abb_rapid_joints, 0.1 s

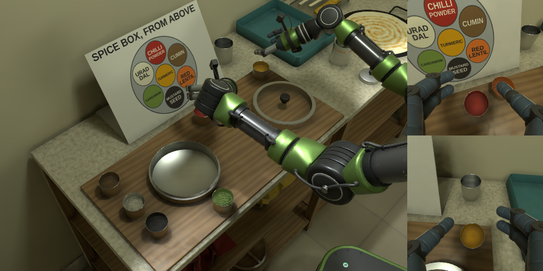R joints 20 8 97 45 -70 57, 673 -351 152, 76 -23 -61, -20 -97 12, 62, tips 0 -40 145, 12 39 146, -12 39 146. L joints -14 31 63 54 -73 36, 749 -66 152, 68 -43 -59, -61 -78 -13, 62, tips 0 40 145, 12 -39 146, -12 -39 146. Torso joints 705. Camera 304 726 990, 32 -57 -76, -87 -48 -1
T_ROB_R: MoveAbsJ [19.7,8.5,97.4,44.6,-69.6,57.1], vmax, fine, tool0;
T_ROB_R: g_MoveTo 62.1;
T_ROB_R: Set_thumb [0.0,-40.2,145.5];
T_ROB_R: Set_index [11.5,39.0,146.2];
T_ROB_R: Set_middle [-11.5,39.0,146.2];
T_ROB_L: MoveAbsJ [-13.6,31.4,63.0,54.2,-73.4,35.6], vmax, fine, tool0;
T_ROB_L: g_MoveTo 61.7;
T_ROB_L: Set_thumb [0.0,40.2,145.1];
T_ROB_L: Set_index [11.5,-38.6,146.4];
T_ROB_L: Set_middle [-11.5,-38.6,146.4];
Set_torso [704.7];

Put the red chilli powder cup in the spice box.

T_ROB_R: MoveAbsJ [19.7,8.5,97.4,44.6,-69.6,57.0], vmax, fine, tool0;
T_ROB_R: g_MoveTo 62.7;
T_ROB_R: Set_thumb [0.0,-40.5,144.8];
T_ROB_R: Set_index [11.5,39.4,146.2];
T_ROB_R: Set_middle [-11.5,39.4,146.2];
T_ROB_L: MoveAbsJ [-13.6,31.3,63.1,54.2,-73.4,35.6], vmax, fine, tool0;
T_ROB_L: g_MoveTo 62.3;
T_ROB_L: Set_thumb [0.0,40.5,145.1];
T_ROB_L: Set_index [11.5,-38.9,146.5];
T_ROB_L: Set_middle [-11.5,-38.9,146.5];
Set_torso [680.1];
